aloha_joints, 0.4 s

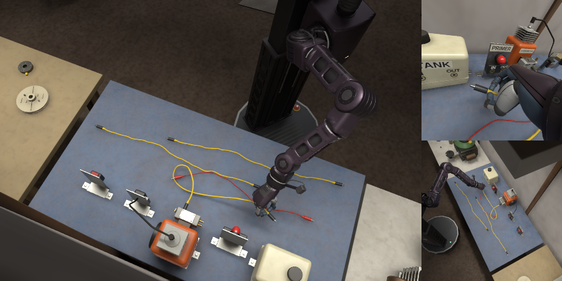R joints 116 6 134 105 -25 -20 -71, 465 -494 94, 42 -1 -91, -1 -100 0, 0, tips 14 30 90, 16 45 92, 5 38 55, -8 36 49, -18 35 44. Torso joints 635. Base. Camera 586 -791 1197, -36 21 -91, 46 89 2
[2.018, 0.103, 2.346, 1.835, -0.428, -0.347, -1.239, 0.00, 0.014, 0.030, 0.090, 0.016, 0.045, 0.092, 0.005, 0.038, 0.055, -0.008, 0.036, 0.049, -0.018, 0.035, 0.044, 0.635, 0.000, 0.000, 0.000]

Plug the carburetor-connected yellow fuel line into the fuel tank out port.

[1.946, 0.023, 2.396, 1.657, -0.262, 0.041, -1.072, 0.00, 0.015, 0.034, 0.088, 0.017, 0.041, 0.090, 0.005, 0.038, 0.055, -0.008, 0.036, 0.049, -0.018, 0.035, 0.044, 0.635, 0.000, 0.000, 0.000]
